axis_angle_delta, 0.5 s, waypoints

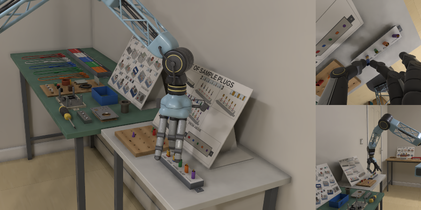R 759 -81 85, -1 -7 -100, -50 -86 7, 6, tips 0 -17 176, 30 94 176, 0 13 178, -30 106 172. Camera 367 -1213 676, 26 90 -36, 96 -27 3

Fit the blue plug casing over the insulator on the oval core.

position: 0.0 0.0 -1.2; rotation: -0.59 -0.67 -0.45 0.1; gripper: 0.0; thumb: 0.0 1.0 -0.4; index: 0.0 0.0 0.0; middle: 0.0 -1.4 -0.6; ring: 0.0 0.2 -0.1
